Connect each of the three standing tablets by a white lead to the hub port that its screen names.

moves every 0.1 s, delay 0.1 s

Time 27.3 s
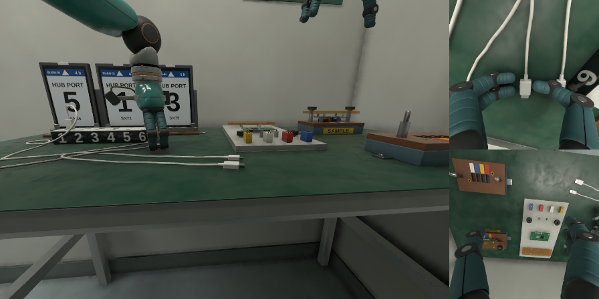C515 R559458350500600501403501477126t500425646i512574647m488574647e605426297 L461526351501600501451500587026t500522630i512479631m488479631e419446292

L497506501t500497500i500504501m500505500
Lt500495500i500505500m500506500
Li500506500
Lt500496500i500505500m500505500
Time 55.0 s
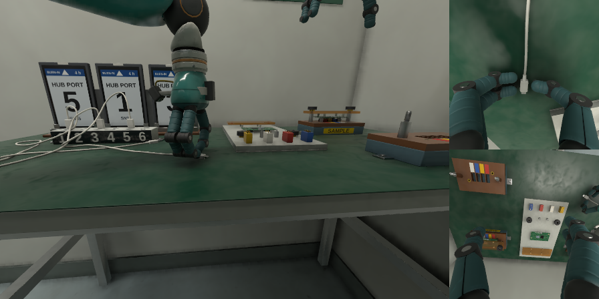C515 R559458350501600501403501477126t500425646i512574647m488574647e605426296 L488525331501600499528500596021t500519630i512482631m488482631e422458295

hold
L500505500500500500500
hold
Li500499501
hold
L499503500
L499501500t500501501i500499502
L499502500
L499504500m500500501
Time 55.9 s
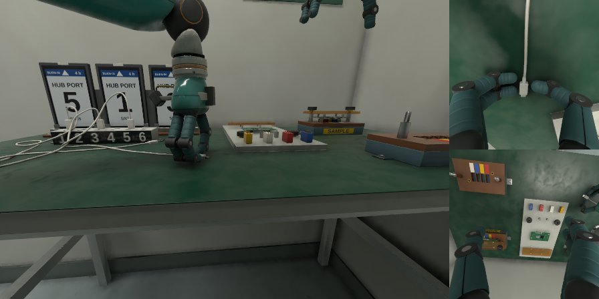C515 R560459350500600501403501477126t500425646i512574647m488574647e605426296 L488526331502600500527500596021t500519629i512482630m488481630e422458295

Lt500496501i500503501m500504501
Li500504500m500505500
Lt500496500i500505500m500505500
Lt500497500i500504500m500505500
Lt500497500i500504500m500505500
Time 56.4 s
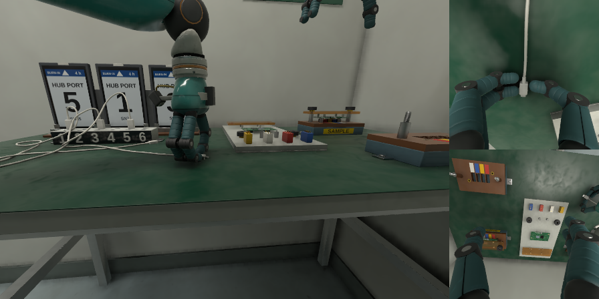C515 R559459350500600501403501477126t500425646i512574647m488574647e605426296 L488526331502600500527500596014t500516629i512485630m488485630e422458295

Li500504501
Lt500502500i500504501m500499500
Li500504501
Li500504501
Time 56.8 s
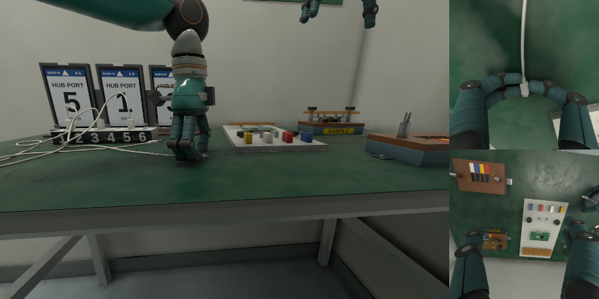C515 R559459350500600501403501477126t500425646i512574647m488574647e605426296 L488526331502600500527500596009t500515629i512489630m488488630e422458295

Li500504501
Lt500500501i500499501
Lt500491496i500505497m500506497
Lt500482490i500512493m500514493
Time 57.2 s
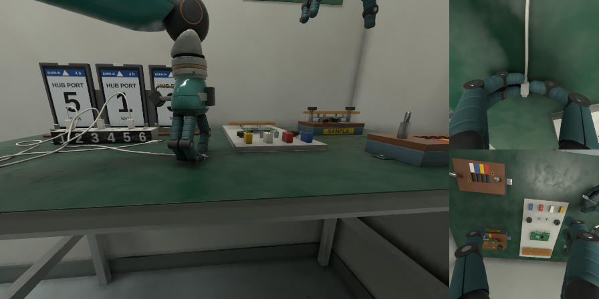C515 R559459350501600501403501477126t500425646i512574647m488574647e605426297 L488527331502600500527500596009t500516629i512492630m488487630e422458295

Lt500477484i500517489m500519489
hold
L499500500i500517489m500519489
L499496500t500478484i500518489
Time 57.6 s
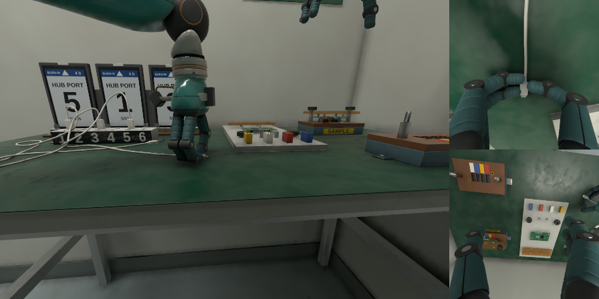C515 R559459350501600501403501477126t500425646i512574647m488574647e605426296 L488527331502600500527500596005t500513628i512493629m488488629e422458295

L499491500m500520488
L500487500
L500485500t500477482i500519487m500521487
L500486500
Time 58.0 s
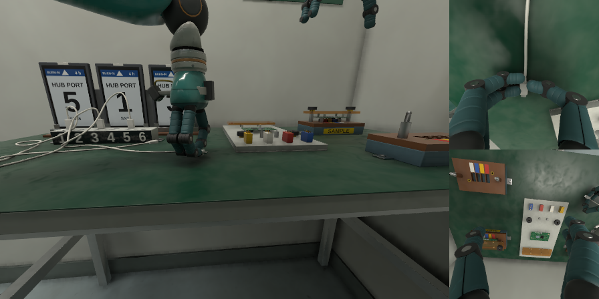C515 R559459350501600501403501477126t500425646i512574647m488574647e605426296 L488523331502600500527500596005t500512629i512493630m488488630e422457295

L500491500
hold
hold
hold
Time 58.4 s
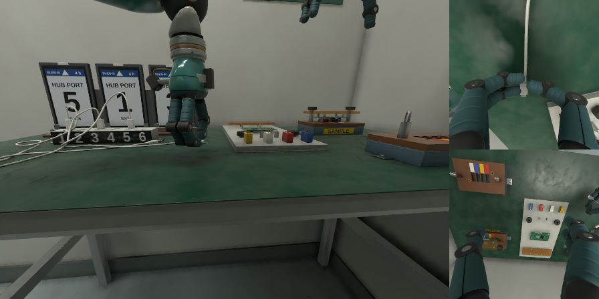C515 R559459350500600501403501477126t500425646i512574647m488574647e605426296 L488519331502600500527500596005t500512629i512493630m488488631e422455294

L498487501504501500500
L493472502510503501500
L484461504518506503500e480470486
L475458506525507506500e474465480
